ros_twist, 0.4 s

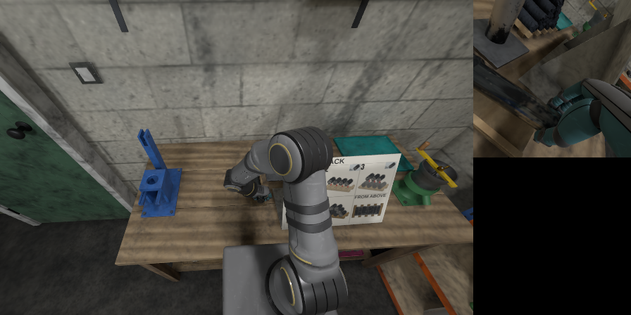R 379 39 65, 8 0 -100, 2 -100 0, 25, tips 11 22 106, 19 60 108, 4 59 108. Base. Head -3 50. Camera 16 155 761, 64 -3 -77, -5 -100 0

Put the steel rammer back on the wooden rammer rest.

twist: {linear: {x: 0.040, y: -0.001, z: -0.055}, angular: {x: -0.01, y: -0.31, z: 0.00}}
gripper: {position: 0.010}
thumb: {thumb_x: 0.000, thumb_y: 0.000, thumb_z: 0.000}
index: {index_x: 0.000, index_y: 0.000, index_z: 0.000}
middle: {middle_x: 0.000, middle_y: 0.000, middle_z: 0.000}
cmd_vel: {linear: {x: 0.000, y: 0.000}, angular: {z: 0.000}}
head: {pan: 0.00, tilt: 0.00}
